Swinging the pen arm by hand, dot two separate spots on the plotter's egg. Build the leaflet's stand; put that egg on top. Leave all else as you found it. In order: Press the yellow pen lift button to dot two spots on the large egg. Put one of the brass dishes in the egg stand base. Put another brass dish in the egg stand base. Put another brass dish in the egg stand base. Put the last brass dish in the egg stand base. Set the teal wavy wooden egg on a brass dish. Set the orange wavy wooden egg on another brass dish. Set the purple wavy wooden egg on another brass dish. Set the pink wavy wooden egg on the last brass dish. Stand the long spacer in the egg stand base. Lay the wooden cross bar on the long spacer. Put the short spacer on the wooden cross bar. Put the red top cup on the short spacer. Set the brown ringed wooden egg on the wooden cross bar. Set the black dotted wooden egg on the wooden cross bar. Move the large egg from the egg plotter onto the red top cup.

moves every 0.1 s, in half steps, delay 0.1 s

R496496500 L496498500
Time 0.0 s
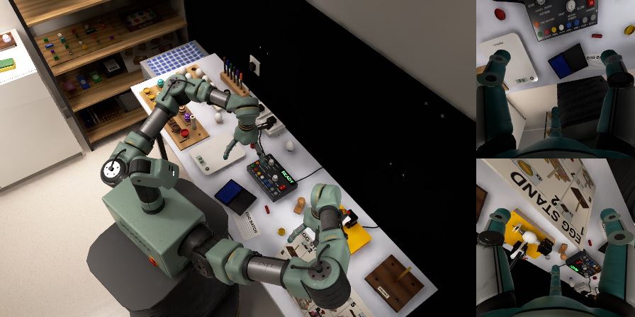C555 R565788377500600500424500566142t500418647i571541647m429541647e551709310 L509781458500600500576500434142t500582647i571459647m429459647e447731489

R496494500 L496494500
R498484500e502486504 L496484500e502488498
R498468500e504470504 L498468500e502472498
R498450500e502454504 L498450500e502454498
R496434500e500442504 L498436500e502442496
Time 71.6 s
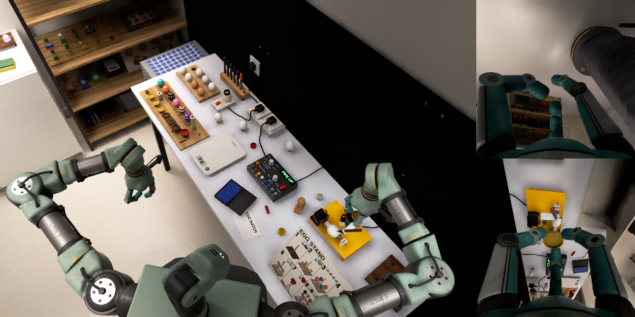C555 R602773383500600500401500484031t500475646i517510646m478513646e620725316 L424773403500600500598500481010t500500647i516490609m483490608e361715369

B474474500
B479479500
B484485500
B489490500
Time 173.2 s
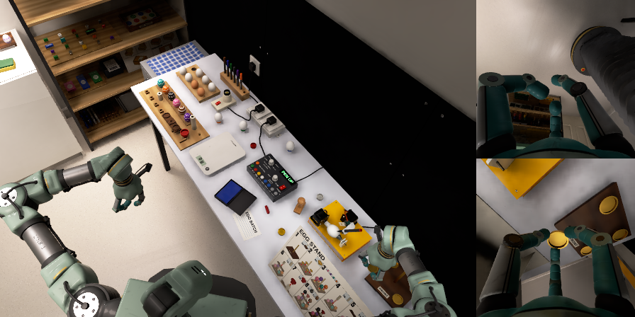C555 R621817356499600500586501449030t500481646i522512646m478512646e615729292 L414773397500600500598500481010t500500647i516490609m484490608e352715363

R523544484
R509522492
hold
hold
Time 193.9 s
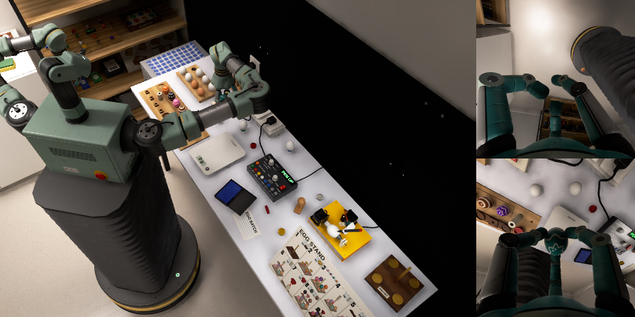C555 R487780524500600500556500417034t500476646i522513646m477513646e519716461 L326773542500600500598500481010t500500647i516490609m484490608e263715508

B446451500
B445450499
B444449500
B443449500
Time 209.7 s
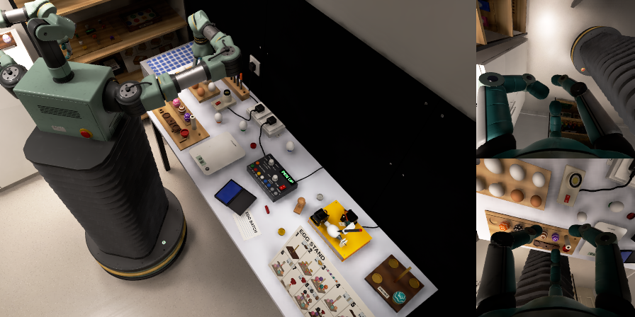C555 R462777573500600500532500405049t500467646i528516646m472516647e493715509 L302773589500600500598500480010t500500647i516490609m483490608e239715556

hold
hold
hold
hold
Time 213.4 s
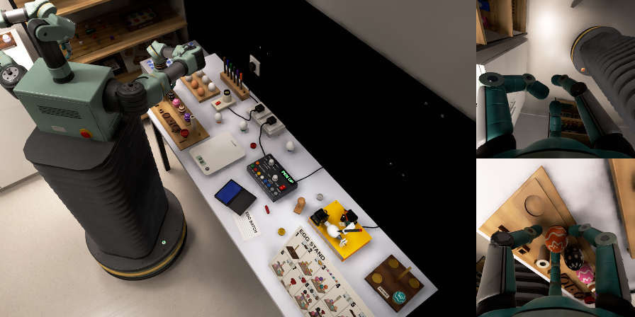C555 R407830595500600500586500448049t500467646i528516646m472516647e454745549 L302773589500600500598500480010t500500647i516490609m484490608e239715556

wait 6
R503496497
hold
hold
Rt500504500i496498500m505497500
hold
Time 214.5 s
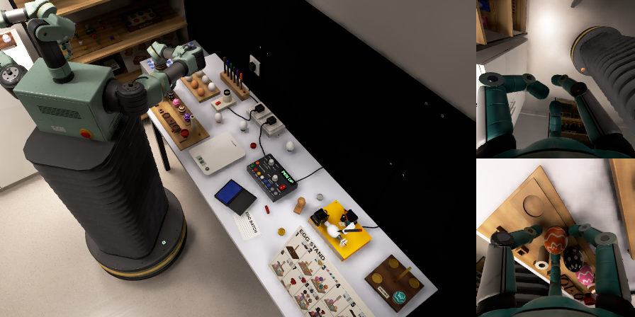C555 R407830595500600500586500448049t500468646i528516646m472516647e454746549 L302773589500600500598500480010t500500647i516490609m484490608e239715556

Rt500504500i496498500m505497500
Rt500504500i496497500m505497500
Rt500504500i496497500m505497500
Rt500504500i496497500m505497500
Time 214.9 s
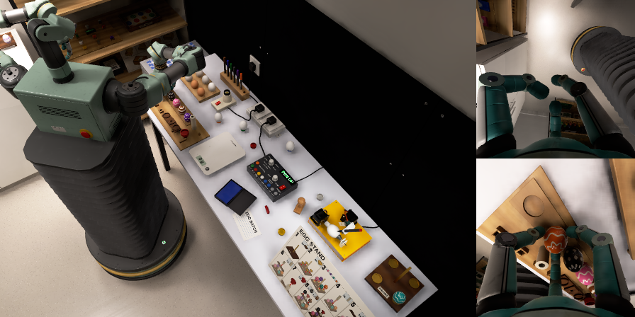C555 R407830595500600500586500448037t500473646i523514647m478513647e454746549 L302773589500600500598500480010t500500647i516490609m484490608e239715556

Rt500502499i497498499m504498498
Rt500505498i493496497m508496496
Rt500508497i489494495m512493494
Ri488494495
R500486497t500508497
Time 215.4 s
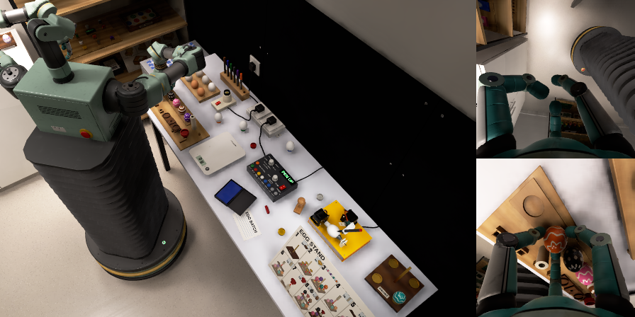C555 R407830595500600500586500448035t500474646i523513647m480512647e454746549 L302773589500600500598500480010t500500647i516490609m484490608e239715556

R500466497i489495495
R514442492
R539420483
R572406468499500501500
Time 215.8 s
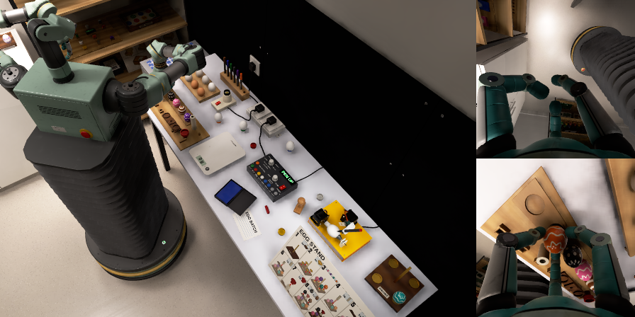C555 R407827595500600500586500448034t500474646i522513646m480512647e455743549 L302773589500600500598500480010t500500647i516490609m483490608e239715556

R602398457
R623396448
R633396444
R638398442
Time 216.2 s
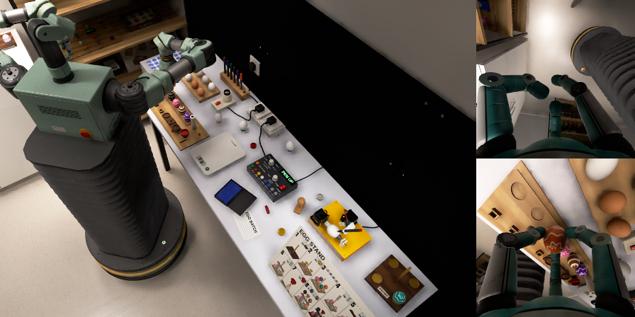C555 R420813590500600500586500448034t500474646i522513646m480512647e468733542 L302773589500600500598500480010t500500647i516490609m484490608e239715556

R638398442
R638396442
R636396441
R632400442
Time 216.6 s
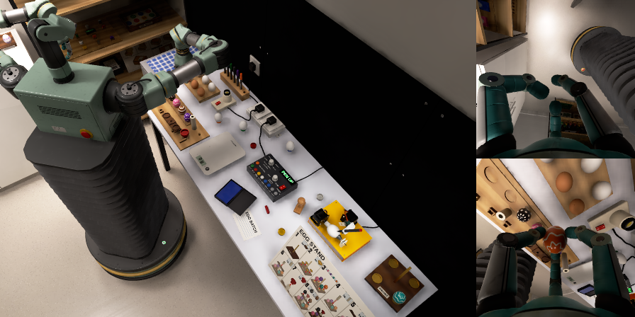C555 R441797582500600500586500448034t500474646i522513646m480512647e483722527 L302773589500600500598500480010t500500647i516490609m483490608e239715556

R622408446
R602422454
R579440464
R552458476
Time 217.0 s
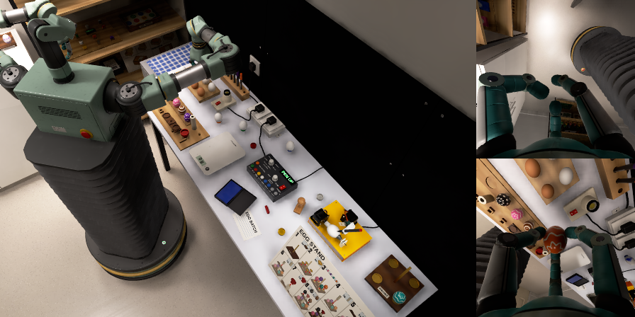C555 R461783574499600500586500448034t500474646i522513646m480512647e492715511 L302773589500600500598500480010t500500647i516490609m484490608e239715556

R529476487t500508497i490494496m510494495
hold
hold
hold
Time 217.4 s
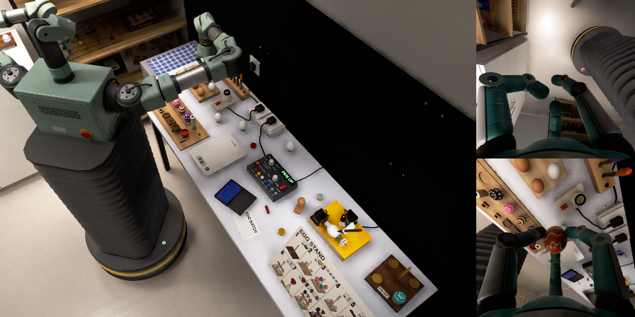C555 R467778571499600500586500449034t500474646i522513646m480512646e494713506 L302773589500600500598500480010t500500647i516490609m484490608e240715556

hold
B499499500
B497497500
B493493500
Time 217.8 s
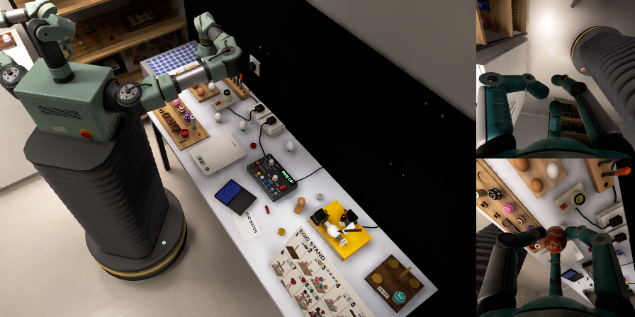C555 R468778571500600499586500448034t500474646i522513646m480512646e494713506 L302773589500600500598500480010t500500647i516490609m484490608e240715556

B489489500
B486486500
B482482500
B478478500
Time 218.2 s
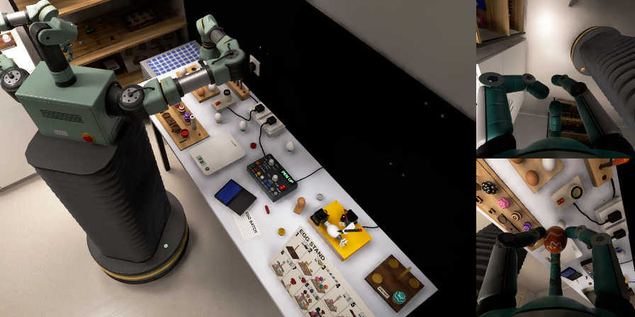C555 R471778565500600499586500448034t500474646i522513646m480512646e498713501 L306773583500600500598500480010t500500647i516490609m484490608e243715551

B475475500
B472472500
B469469500
B466465500
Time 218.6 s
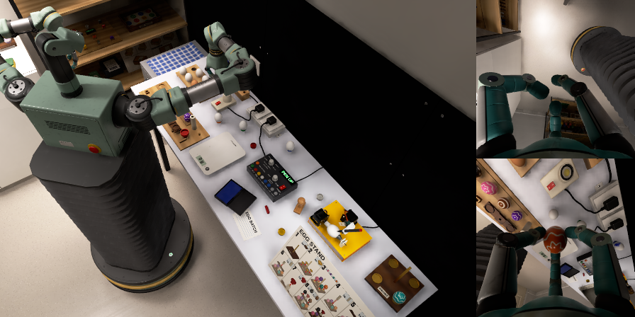C555 R480778552500600499586500448034t500474646i522513646m480512646e506713489 L314773571500600500598500480010t500500647i516490609m484490608e251715539

B463462500
B460460500
B457458500
B455455500
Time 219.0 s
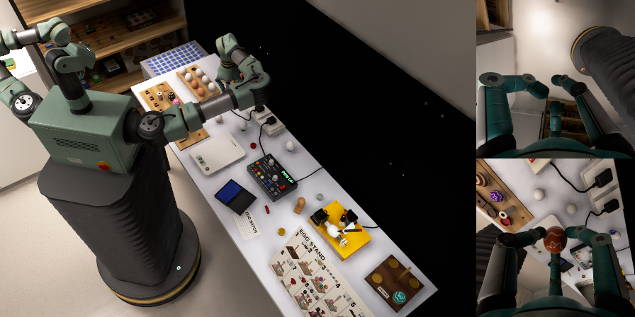C555 R493778534500600499586500448034t500474646i522513646m480512646e518713471 L327773552500600500598500480010t500500647i516490609m484490608e263715521

B453453500
B452451500
B450449500
B448448500
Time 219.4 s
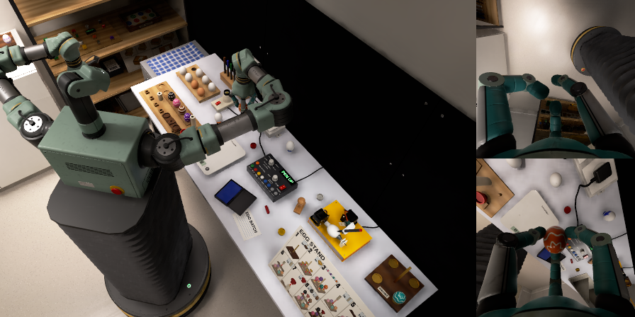C555 R508778510500600500586500448034t500474646i522513646m480512646e533713448 L343773528500600500598500480010t500500647i516490609m484490608e278715498

B447447500
B447446500
B446445500
B445445500
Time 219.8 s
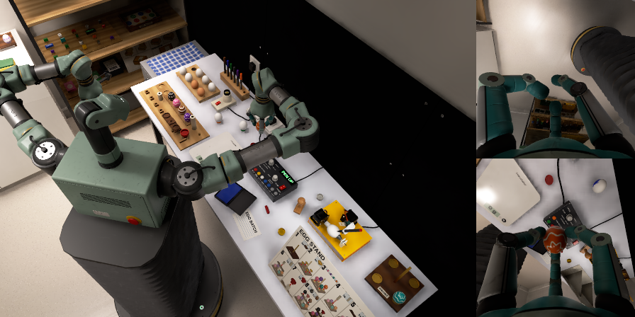C555 R526778484500600500586500448034t500474646i522513646m480512646e551713422 L361773502500600500598500480010t500500647i516490609m484490608e296715472

B445445500
B445445500
B445446500
B446446500
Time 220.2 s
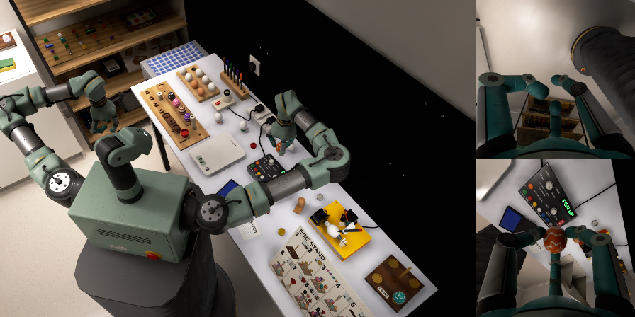C555 R544778457500600500586500448034t500474646i522513646m480512646e569713395 L379773475500600500598500480010t500500647i516490609m484490608e314715445

B447447500
B449448501
B450449500
B451451500
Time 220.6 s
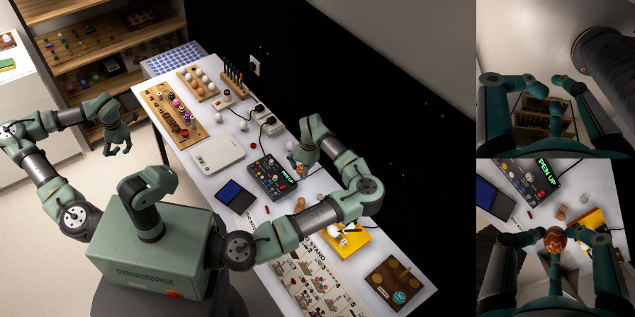C555 R562778431500600500586500449034t500474646i522513646m480512646e586713369 L396773449500600500598500480010t500500647i516490609m484490608e332715419

B453453500
B455455500
Rt500509497m509495497 B457457500
B460460500
